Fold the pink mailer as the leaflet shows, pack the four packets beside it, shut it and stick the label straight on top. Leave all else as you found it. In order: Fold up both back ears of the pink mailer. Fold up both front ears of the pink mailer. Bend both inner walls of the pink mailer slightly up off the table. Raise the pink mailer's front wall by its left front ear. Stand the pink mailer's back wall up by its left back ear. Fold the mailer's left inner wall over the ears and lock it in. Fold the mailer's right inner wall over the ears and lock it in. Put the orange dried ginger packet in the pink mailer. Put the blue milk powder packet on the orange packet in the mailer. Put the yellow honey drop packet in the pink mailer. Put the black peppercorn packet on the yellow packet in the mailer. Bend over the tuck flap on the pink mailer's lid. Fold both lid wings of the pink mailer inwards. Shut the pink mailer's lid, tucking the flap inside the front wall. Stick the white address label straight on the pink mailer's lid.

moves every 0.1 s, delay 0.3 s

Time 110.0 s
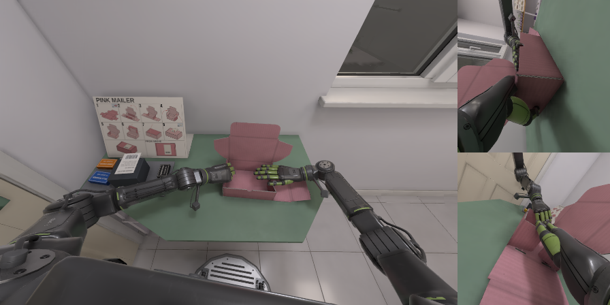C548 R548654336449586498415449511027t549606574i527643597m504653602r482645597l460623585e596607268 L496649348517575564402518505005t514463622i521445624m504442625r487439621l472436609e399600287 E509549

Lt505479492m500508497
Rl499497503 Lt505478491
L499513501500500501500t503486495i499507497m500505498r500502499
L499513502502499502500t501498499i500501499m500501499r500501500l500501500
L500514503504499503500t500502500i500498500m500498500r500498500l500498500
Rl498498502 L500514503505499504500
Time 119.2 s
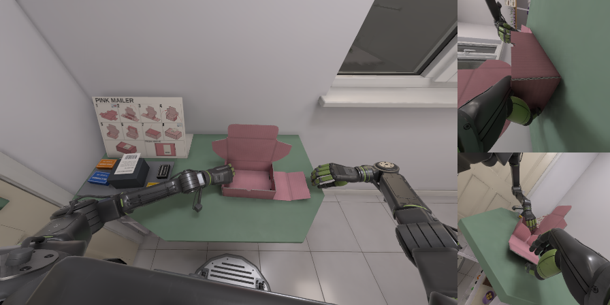C548 R592640331441581506420441508026t515526625i521567625m504567625r487568622l472570609e608594267 L496650348510570570401510505004t515466623i519448624m505446625r487445622l472443609e401604284 E509549

R480512504
R481510502
R481510502
R487507501
hold
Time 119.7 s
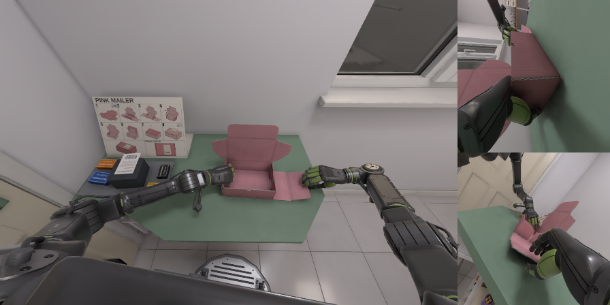C548 R582647333441581505420441507026t515526625i521567625m504567625r487568622l472570609e604598269 L496650348510570570401510505004t515466623i519448624m505446625r487445622l472443609e401604283 E509549

hold
Rt500503500i500498500m500498500r500497500l500497500
Rt500505500i500496500m500496500r500494500l500495500
Rt500505500i500496500m500496500l500495500
Rt500505500i500496500m500496500r500494500l500494500
Rt500504500i500496500m500496500r500494500l501494500
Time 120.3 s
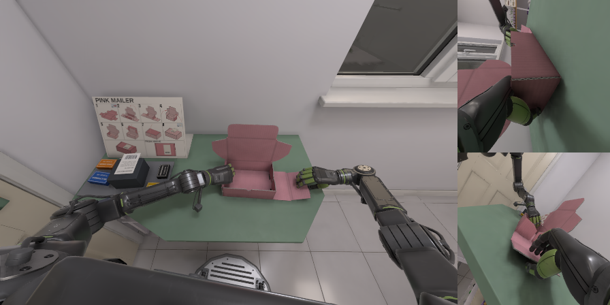C548 R579649333441581506419441507022t515529624i521566625m504566625r487567622l472569609e603600268 L496650348510570570401510505004t515466623i519448624m505446625r487445622l472443609e401604284 E509549

Rt500504500i500496500m500496500r500494500l501494500
Rt500504500i500495500m500495500r500494500l500494500
Rt499500500i500495500m500495500r500494500l500494500
Rt500502500i500499500m501500500r500498499l500497500
Rt501510497i500497499m500499499r501497499
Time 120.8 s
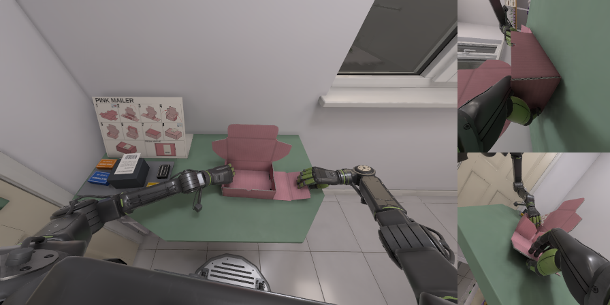C548 R579649333441581506420441507010t515535625i521560625m504560625r487558622l473560610e603600268 L496650348510570570401510505004t515466623i519448624m505446625r487445622l472443609e401604284 E509549

Rt502519493i500494497m500498498r501499499
Rt502521492i499491496m500495498r501496498
Rt501515494i499490496m500494497r501494497
R500499500t501512495i499489496m501493497
R499497500
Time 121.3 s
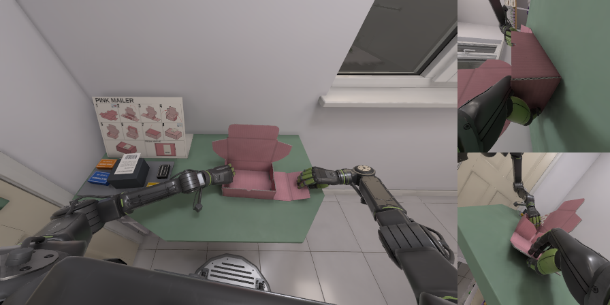C548 R579649333441581506420441507002t516541623i521558625m504559625r487557623l472556610e603600268 L496650348510570570401510504004t515466623i519448624m505446625r487445622l472443609e401604284 E509549

R498495500
R496493500
R494492501
R492491501e505499495
R488490502499500494500t501513495i500492497m500497499e509498490
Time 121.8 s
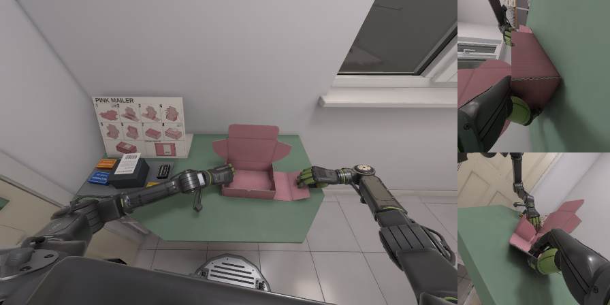C548 R578647333441581506420441507000t516541623i521557625m505557624r488556622l472556610e604600267 L496650348510570570401510504004t515466623i519448624m505446625r487445622l472443609e401604284 E509549

R483489502498500487500l500499500e512497487
R479488502498500483500
R476488502498500482500
R475491503499500482500i499494498l501498499
R475492503499500482500t502513495
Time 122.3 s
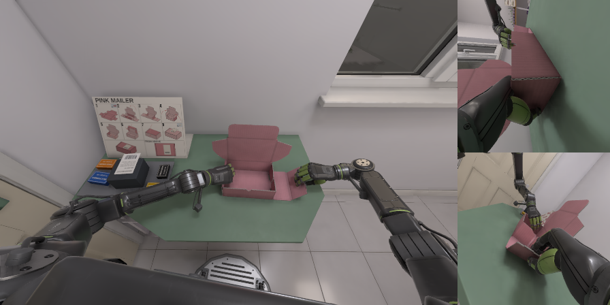C548 R573643334452588504412452508000t515541623i521555624m505556624r488555622l472556610e608599262 L496650348510570570401510504004t515466623i519448624m505446625r487445622l472443609e401604284 E509549

R477488502499501485500i499495498
R480480503499501488500l502495498
R479476503499501490500t502515495i500496498m500499500
R474475503500501491500r500497499
R468477504500501492500
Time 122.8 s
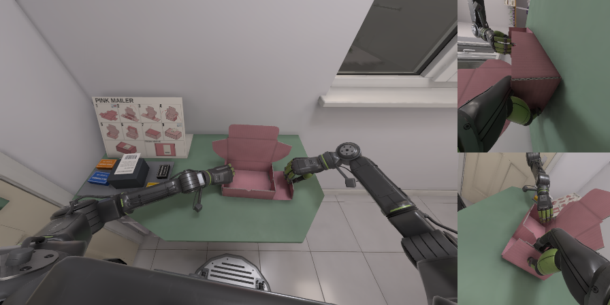C548 R563637334484599501402484508000t515540623i521553624m505555624r488555621l472559610e611594264 L496650348510570571401510504004t515466623i519448624m505446625r487445622l472443609e401604284 E509549

R463480504500501492500
R461487505500500493500m500500499r500496498
R462494505500500494500
R473499504501501496500
R488501502t502514495
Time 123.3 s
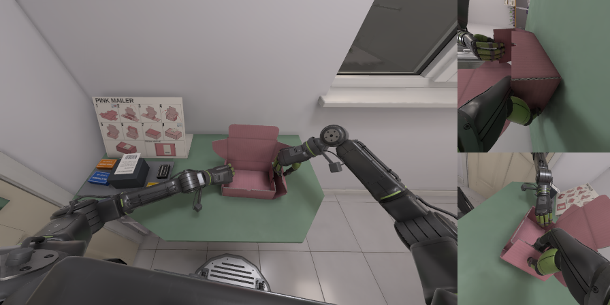C548 R549625335502600499400502508000t515540623i521554624m505555624r488555622l472560610e605590275 L496650348510570571401510504004t515466624i519448624m505446625r487445622l472443609e401604284 E509549

Rl502495498
R498500501501501501500
hold
Rt502514495i500497499l501496499
Rt501506498i500499499r500498499l500498500
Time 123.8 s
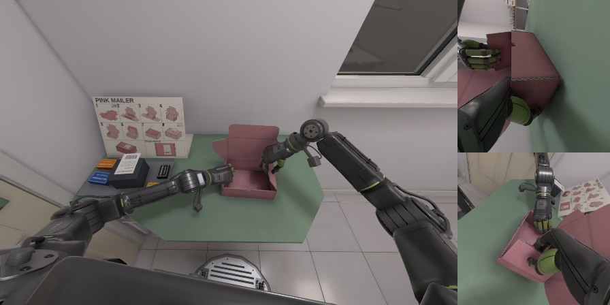C548 R541624336508600498401508508000t515539623i521554624m505555624r487555622l473560610e602590279 L496650348510570571401510504004t515466624i519449624m505446625r487445622l472443609e401604284 E509549

Rt500499500i500501500m500501500r500501500l500501500
Rt500497500i500503500m500503500r500503500l500502500
Rt500496500i500504500m500505500r500505500l500502500
Rt500486500i500514501m500513501r500516500l500512499
R500500501t500473500i500522502m500520502r500521500l500519499
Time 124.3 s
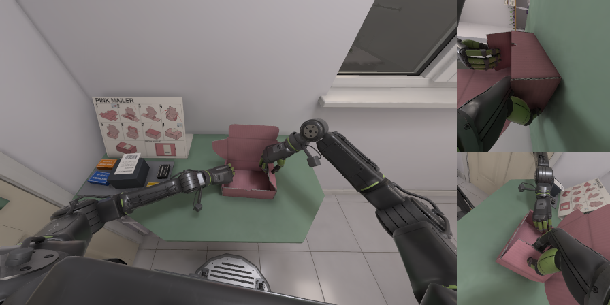C548 R540624336508600498401508508002t515538624i521555624m505556624r487556622l473562610e602590279 L496650348510570571401510504004t515466624i519448624m505446625r487445622l472443609e401604284 E509549

Rt500471499i500520501m500519501r501516500l501517499
Rt500477498r501511500l500511499
Rt499487498i500505500
Rt501494499
R509491500500500503500t501501500
